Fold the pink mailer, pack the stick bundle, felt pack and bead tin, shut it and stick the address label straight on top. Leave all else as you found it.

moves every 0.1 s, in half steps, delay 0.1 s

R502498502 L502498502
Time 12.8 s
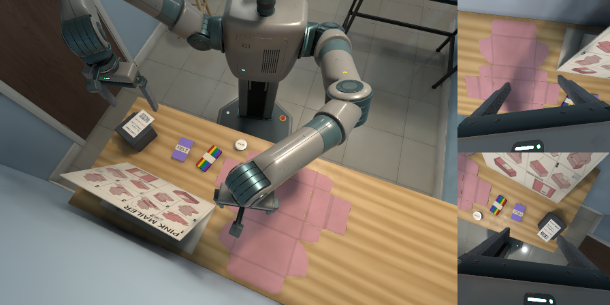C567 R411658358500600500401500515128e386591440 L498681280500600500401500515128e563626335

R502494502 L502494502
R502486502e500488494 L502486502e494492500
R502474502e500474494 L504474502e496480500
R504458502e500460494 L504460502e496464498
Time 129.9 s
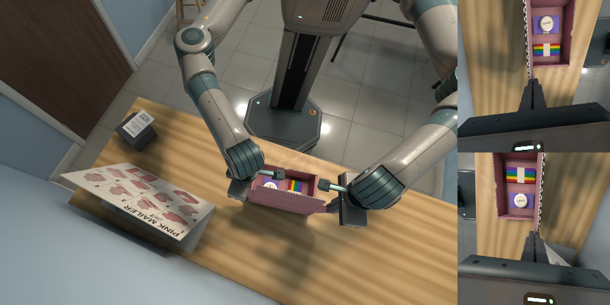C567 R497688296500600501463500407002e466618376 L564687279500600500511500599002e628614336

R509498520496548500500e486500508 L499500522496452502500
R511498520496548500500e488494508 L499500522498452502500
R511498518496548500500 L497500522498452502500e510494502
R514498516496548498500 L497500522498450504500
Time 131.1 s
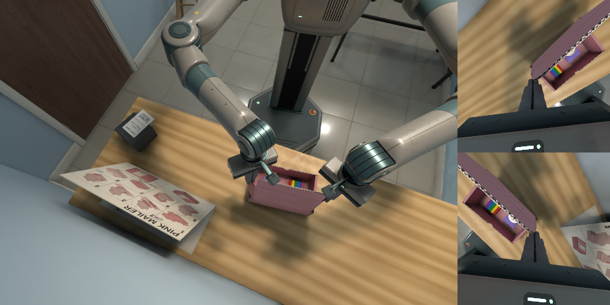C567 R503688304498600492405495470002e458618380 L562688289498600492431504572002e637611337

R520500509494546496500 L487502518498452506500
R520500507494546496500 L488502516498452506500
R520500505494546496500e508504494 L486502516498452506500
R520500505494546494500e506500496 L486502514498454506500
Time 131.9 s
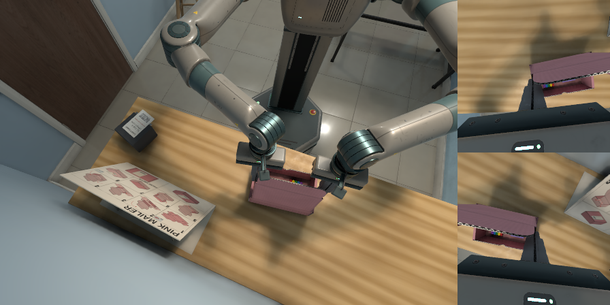C567 R508689305496599487402499521002e457618381 L558689292497599487404501527002e637610337

R515512520472516503500 L499514524474484511500
R513518530464504507500 L503520532464496511500
R513522532462498509500 L505522534460500511500
R511524530460498509500 L505526532460502509500
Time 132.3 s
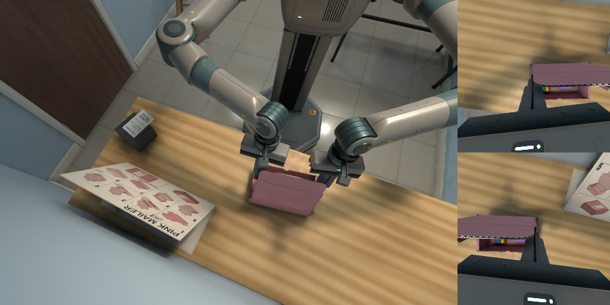C567 R510691307493596474406502535002e453618383 L558691295494596474401497514002e642609337

R511526528460498511500 L505528530460502509500
R509528528460496511500 L505530528460504509500
R509530526462496511500e486538512 L505532526460504509500e512536498
R509532524460494513500e494544508 L505534524460506507500
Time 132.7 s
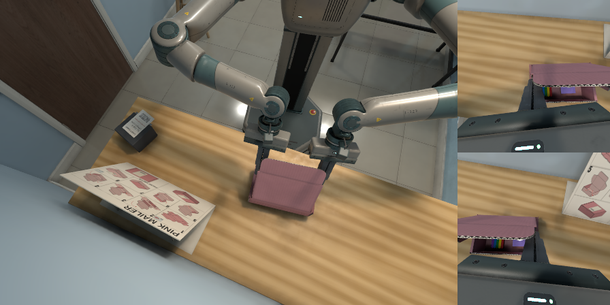C567 R511695312487587452406505534002e448623387 L559695300488587452401495515002e648612338

R507532522462494513500 L505534522460504507500
R507534520462494513500 L503536520458504507500
R505536518462494513500 L503536518458504507500
R506536516460496515500 L502538516458504507500
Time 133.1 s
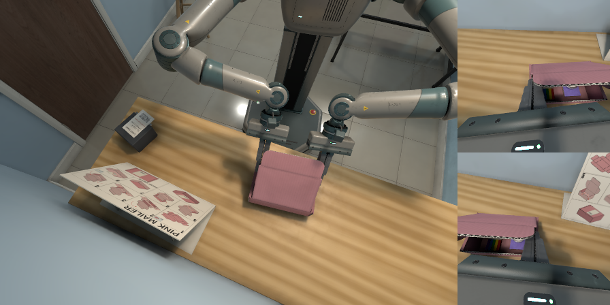C567 R512700315482572433405505530002e446631389 L560700303483572432402494518002e649620337

R506534514462496513500e514570502 L502534514460504505500e480576503
R506524510474496509500 L500524512472502503500e480552501
hold
L498504504
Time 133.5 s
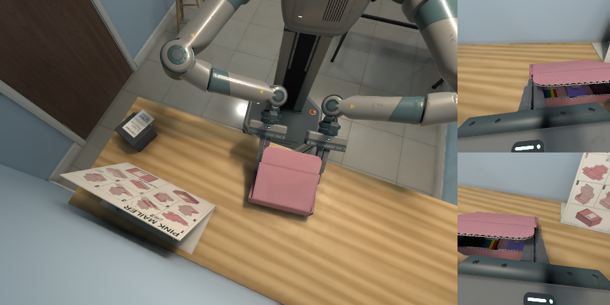C567 R512706317479554418404505528002e448642390 L560706305480554418402495521002e647632338

L498500502500502498500
hold
L498500502
hold
L498500502500504496526
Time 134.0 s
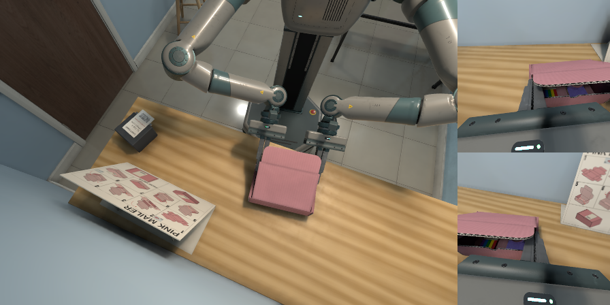C567 R512707317479552417404505528002e448643390 L560706305479552417402495521002e646633338

L500500498498506492500
L505488518498508490500
L517466552e504480498
L542452563498504494500e528470501
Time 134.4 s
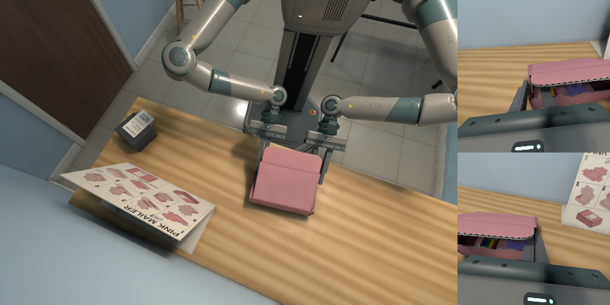C567 R512707317479552417404505527002e448643390 L561705308478552417403499525028e647632338

L575452536498504494500e562460510
L584464502495514476500
L562474484491532448500e556440508
L530482483488548422500e522444505
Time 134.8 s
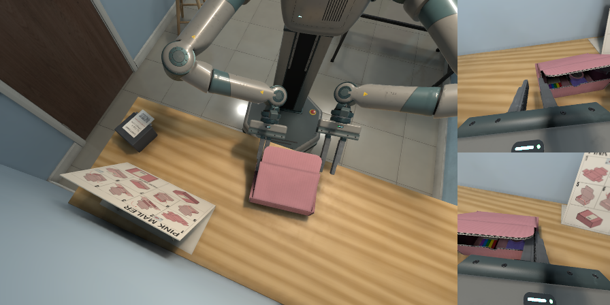C567 R512707317479552417404504527002e448643390 L571699312478552418405507529028e654626339

L509484482485560408500e508450502
L498486484483564403500e498454500
L496486484483566403500e494456500
L494486486483568403500e494460500
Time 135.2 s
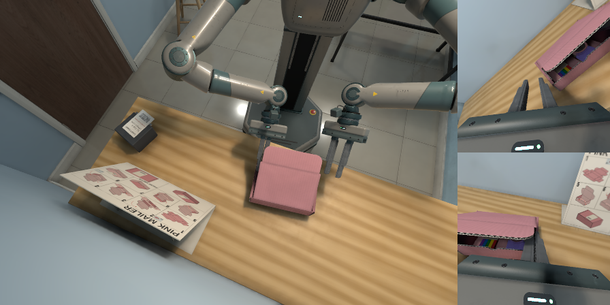C567 R512707317479552417404504527002e448643390 L573696308479557420442559557028e657615339

L494486486485568404500e496464500
L494486486485570406500e498468502
L494486484485572406500e498466502
L494486486485574408500e500480504
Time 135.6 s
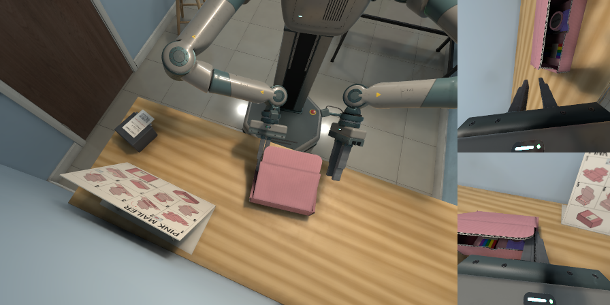C567 R512707317479552417404504527002e448643390 L572695306480561423498578562028e656611339

L494486484485574408500e504478502
L494486486485576410500e498476504
L494484486486578412500e498470504
L494486486486578412500e494470504
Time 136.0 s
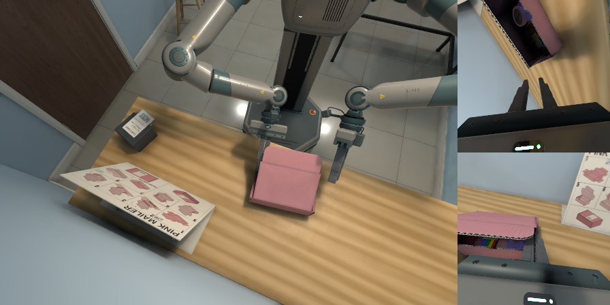C567 R512707317479552417404504527002e448643390 L572693303481565426562566542028e656606340

L494484484486580412500e496472504
L494486486486580414500e490468504
L494486484486582416500e488466504
L477494477490568430500e472480497
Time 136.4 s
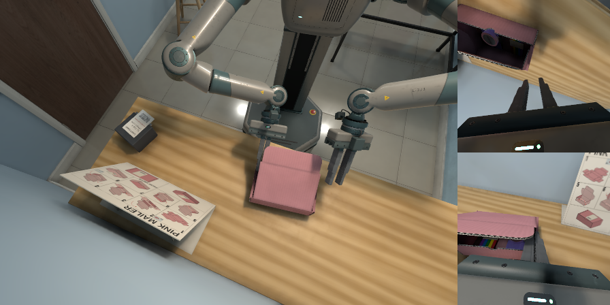C567 R512707317479552417404504527002e448643390 L570690300482569430598519494028e655599341

L443508460497544456500e448506489
L411522447507520478510e416524482
L392530439510506492500
L386532441512502496530
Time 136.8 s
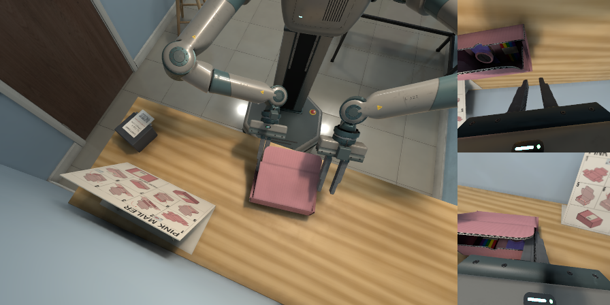C567 R512707317479552417404504527002e448643390 L561692293483573434597500475038e648600339

L383540449510500498500
L383548459510500498510
L385560469508500498500
L397572471
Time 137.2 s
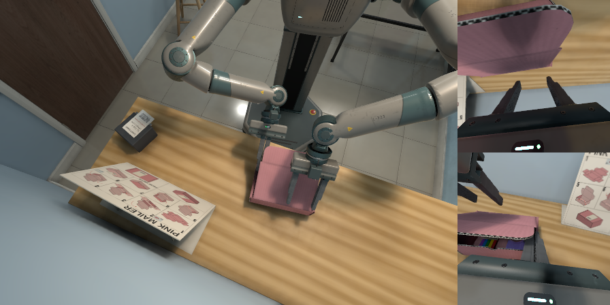C567 R512707317479552417404504527002e448643390 L539701283485578440597499475070e623607337

L415588470
L443582474496500502500
L472556489488500506500
L492524500484500506500e484528502
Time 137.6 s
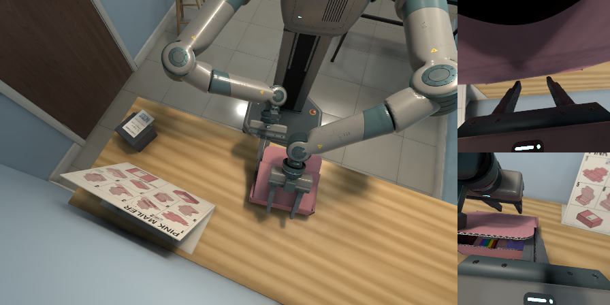C567 R512707317480552417404504526002e448643390 L528713279485579440597499475070e611618338

L502506506e494510500
R500500502500500502526 L502500504e494506502
R498500502502498506500
R501486520502496508500
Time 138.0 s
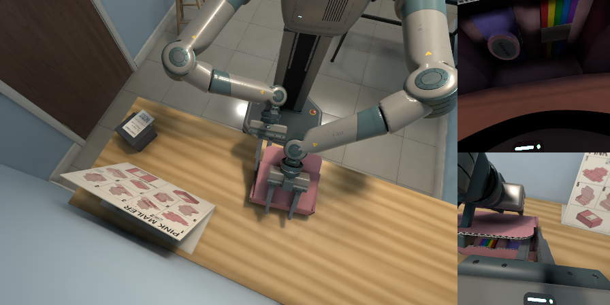C567 R512707317479552417404504526027e448643390 L527715279484574435597499475070e610620338

R512462556
R534446581502498504500e508482488
R560446582506500500500
R580452568508500500486
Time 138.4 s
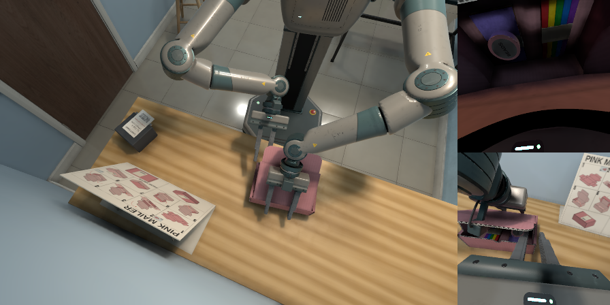C567 R515701326479553417403500525028e448641390 L527715279484575436597500475070e610620338

R590458559510500498500
R591456543508500498500e579496448
R589450523508502498500e580482446
R582442494508502498500
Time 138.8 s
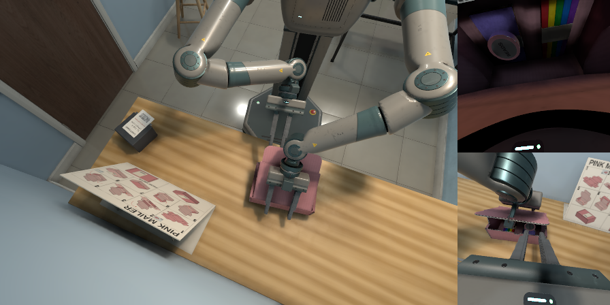C567 R529694335480557420403500524026e458641382 L527716279484575436597500475070e610621338

R573438468510500498500
R555446462508500498500
R533464473
hold
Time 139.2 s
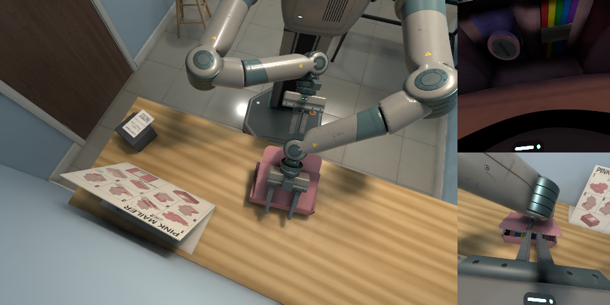C567 R540685331480561423403500525014e470635375 L527715279484575435597500475070e610621338

R504494498
hold
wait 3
L502496504
R500498504
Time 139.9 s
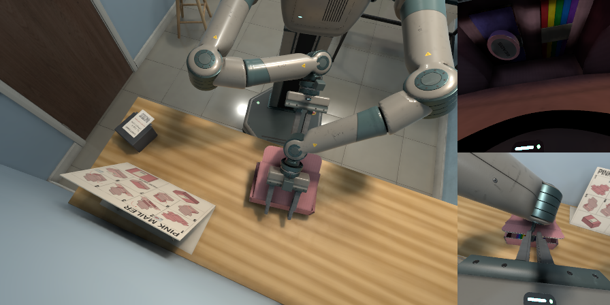C567 R541684330480561424403500525014e471634374 L527715279484575435597500475070e610621338

hold
hold
L500498502
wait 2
R500510490
R499522480
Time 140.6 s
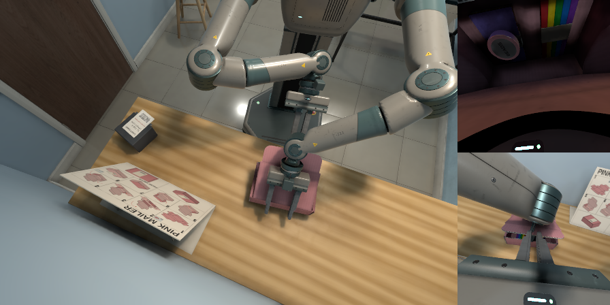C567 R541684330480561424403500525014e471634374 L528715279484574435597500475070e610621338

R500530484e494516504
R502534498e498514502
R502538506e498524504
R502546504e502528504
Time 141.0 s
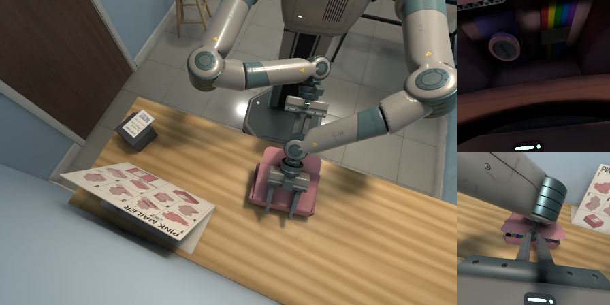C567 R541688328480561424403500525014e471636374 L527715279484574435597500475070e610621338

R498552496
R496558488
R493558478
R489556468
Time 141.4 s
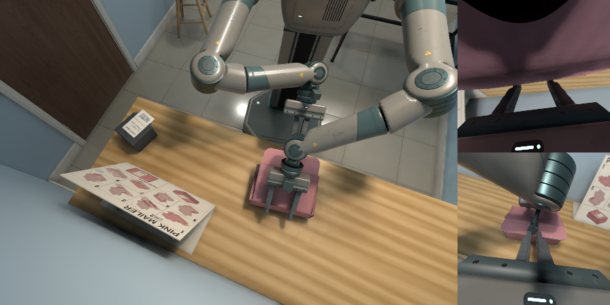C567 R542695329480562424403500525014e472641375 L527714278484574434597499475070e610621338

R485550458e488520510
R485542456e490514508
R485528450e492502504
R486516446e492494502
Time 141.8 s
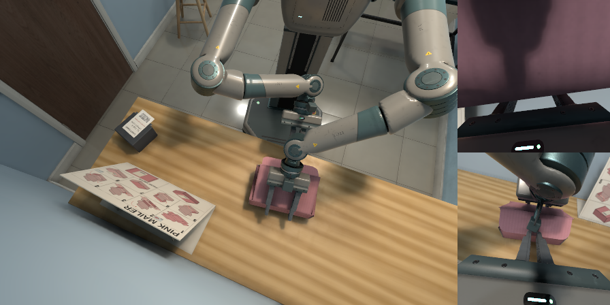C567 R540704324480562424403500525014e471645376 L527714278484574435597499475070e610620338

R487506456e492494502
hold
hold
hold
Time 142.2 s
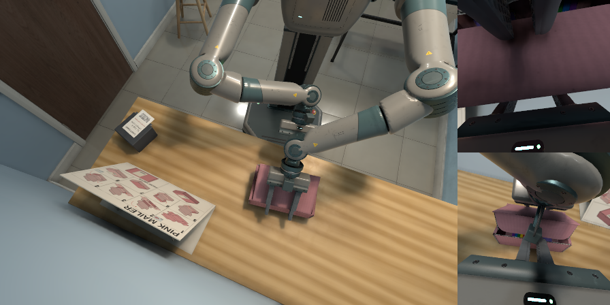C567 R538707317480562424403500525014e470645377 L528714278484574435597499475070e610620338

hold
L500504508492502504500
L500500506482502505500
L500500506480502505500
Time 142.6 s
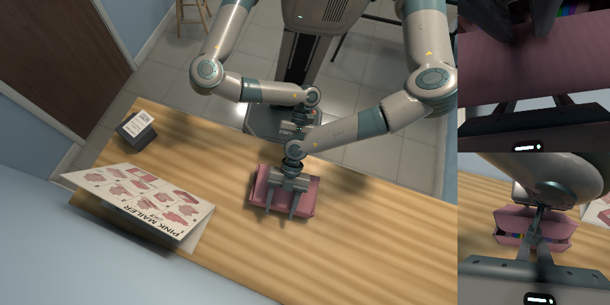C567 R538707316480562424403500525014e470645377 L527714278484574434597499475070e610620338

L500502506484502506500
hold
R498496504
R487492542
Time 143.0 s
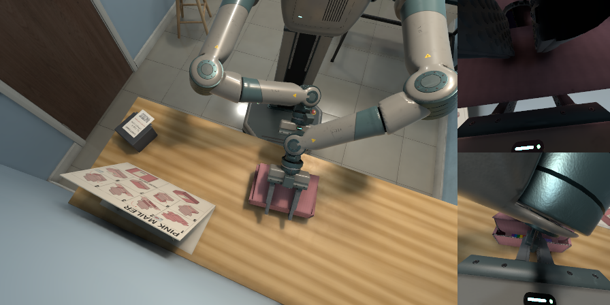C567 R538707317480562424403500525014e470645377 L527713278482567428597500475070e611622338

R472486583e463504519 L500506508498502502500
R439484602e433500536 L500502506488502504500
R411484598e407490551 L500500504478500505500
R384490575e386482569 L500500502478500505500
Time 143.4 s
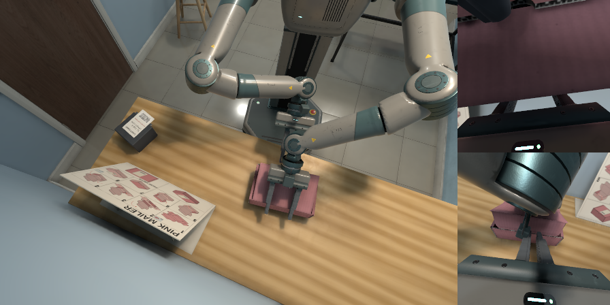C567 R534705327481561423403500525014e465645379 L527713278481566427597500475070e611622338

R374494552e380478581 L500496500486500504500
R369498540502500504500e377468589 L500476496506500498500
R369498534504496508500e385460595 L500448494524500493500
R369498534511490520500e397446591 L504424504536500491500
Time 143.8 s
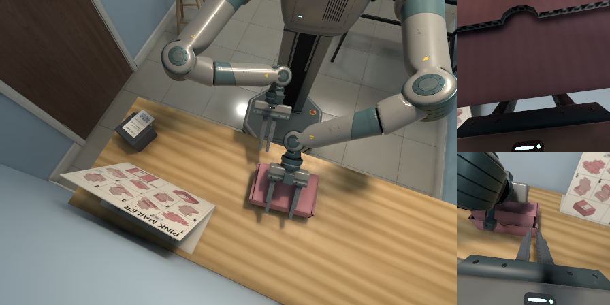C567 R514704337481561423403500524014e446642392 L527713278480561423597500475070e611624338

R371496534517484530528e410434587 L507420524542500489500
R371496534521480539500e424432584 L515432548546500489500
R371496532523478543500e432434584 L520444563546500489500
R371498532523478543500e442436582 L522456573546500489500
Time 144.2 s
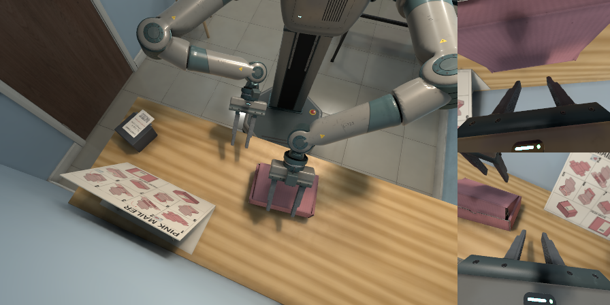C567 R492704342477564427403484516042e429632407 L528701281484577438597499475070e613609338

R373498534523478543500e446448587 L524468581546500487500
R375498540523478543500e447468597 L526486585546500487500
R377500549523478545500e447494609 L526504587548500487500
R382500561523478545500e453510615 L526518587548500487500
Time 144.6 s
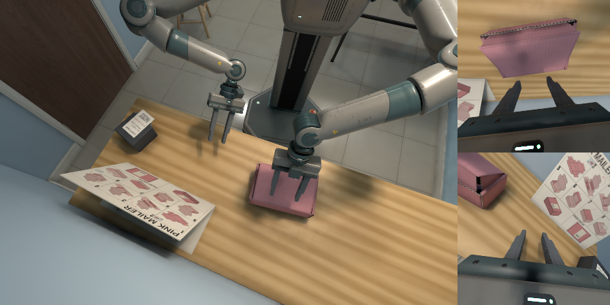C567 R470704348470567432409459499042e419623422 L531695293490591461597500475070e615602339

R388502571523478545500e454520625 L524528583544500489500
R392500577523478545500 L520534561532500493500
R394500581523478545500e468510625 L513540536
R396500583523478545500e474508627 L509542520506500498500
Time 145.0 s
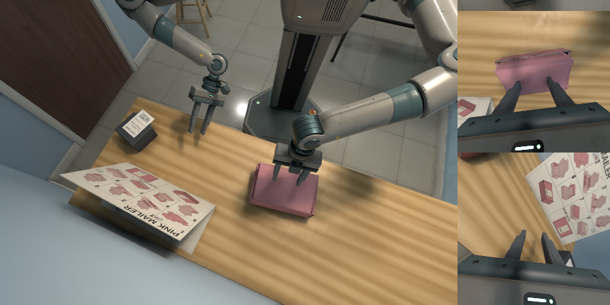C567 R450705358462567436423439481042e411625443 L535699306496599484597500475070e616605338

R398500585523478545500e482512630 L506544512
R398500585523478543500e490512634 L506546512
R396500585521480541500 L506544510
R396500585515484532500 L504530506
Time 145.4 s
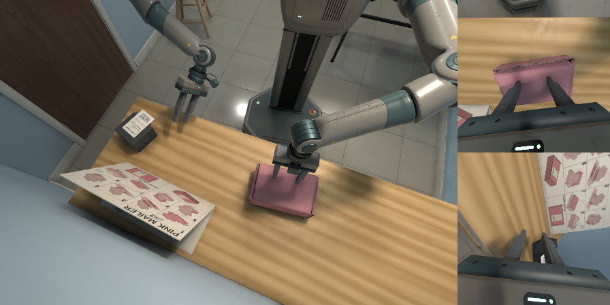C567 R432705372454565439444426463042e407626466 L536706309497599487597500475070e616609338

R396502581509490522500 L506512502502500500470
R396508571506494512500 L512474488
R402514553 L525440469502500500500
R431514534 L544434441502500500500e526474499
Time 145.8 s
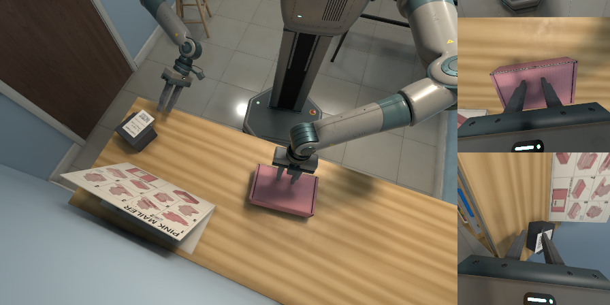C567 R412706386449562440460421453042e409625494 L537708308497599488597500475040e617610337

L562452420504500498500e534488499
L573470406e532504497
R500498500 L575478406504500498500e526512497
L554486433e514508498
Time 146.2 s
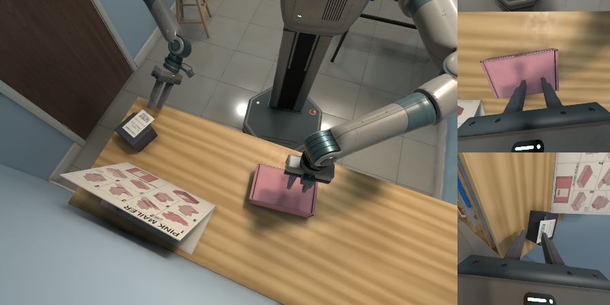C567 R405708389449562440460421453042e410625498 L545700297497599490597500475040e622608337

L529490467e504504500
hold
R502498502
hold
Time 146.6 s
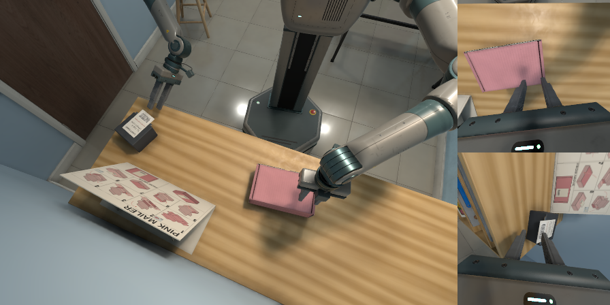C567 R405708389449562440460421453042e410625498 L551699289498600491597500474040e624609337

hold
hold
hold
R504496500 L504498500
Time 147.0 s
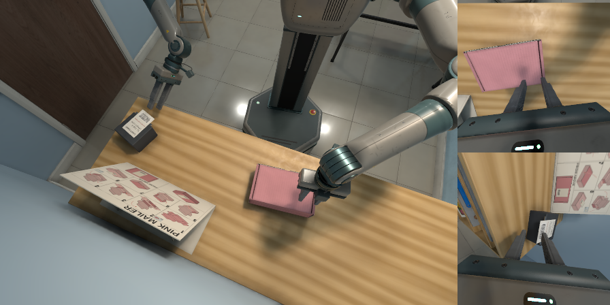C567 R405708389449562441460421453042e410625498 L551699289498600491597500475040e624609337

hold
hold
R504496500
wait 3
R486500484
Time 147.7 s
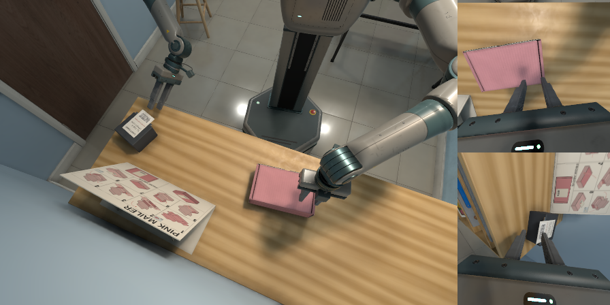C567 R406708389449562440460421453042e410625497 L551699288498600491597500475040e624609337

R471502467
R459502453
R457502451
R471498465
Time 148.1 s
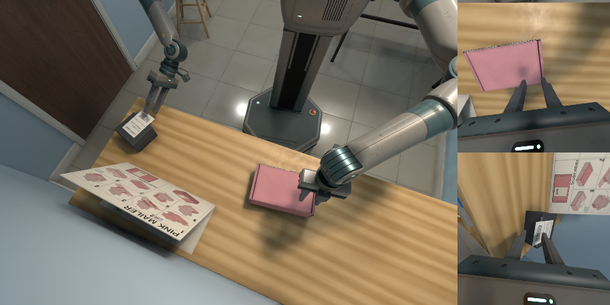C567 R401709383449562440460421453042e409625494 L551699288498600491597500475040e624609337

hold
R496496496
R502496500498500500460
R502498502498500500460
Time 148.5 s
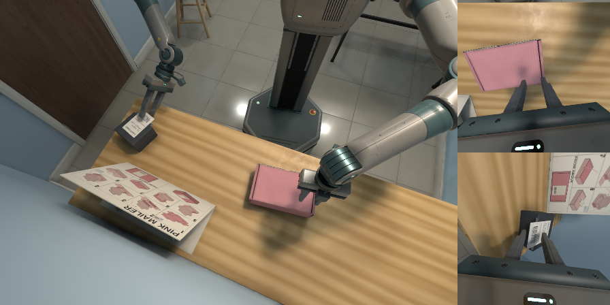C567 R398709380449562440460421453042e409625491 L551699288498600491597500475040e624609337

R502498502500500500460
hold
R496504496
R496494496
